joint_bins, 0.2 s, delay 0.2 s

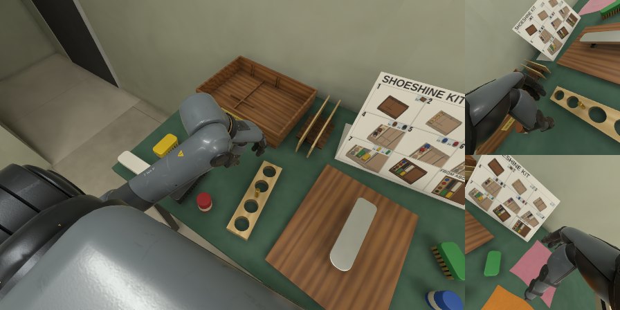R joints -3 42 32 116 51 -90 -4, 461 -520 248, 0 0 -100, 100 0 0, 96, tips 17 -13 122, 29 106 124, 6 107 125, -18 107 121. L joints -8 31 -21 142 22 -83 10, 423 159 165, 0 1 -100, -88 48 0, 50, tips 17 -14 124, 27 -80 125, 6 -81 125, -13 -40 67. Torso joints 719. Base. Head 29 56. Camera 112 34 662, 49 27 -83, 48 -88 0

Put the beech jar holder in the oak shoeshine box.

128 128 128 128 128 128 128 255 128 128 128 128 128 128 128 128 128 128 128 128 129 132 122 126 141 133 112 137 128 128 128 128 128 128 128 128 128 128 128 128 128 128 128 128 128 128
